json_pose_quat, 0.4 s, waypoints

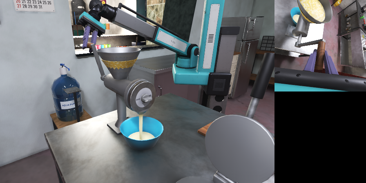R 590 673 344, -5 70 -71, 59 59 54, 25. Camera 242 1463 445, 14 -92 -36, -99 -14 -1
{"arm": {"position": [0.590, 0.673, 0.344], "rotation": [0.142, -0.280, -0.881, -0.353], "gripper": 0.025}}

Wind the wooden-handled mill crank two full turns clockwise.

{"arm": {"position": [0.655, 0.738, 0.278], "rotation": [0.137, -0.277, -0.880, -0.360], "gripper": 0.019}}
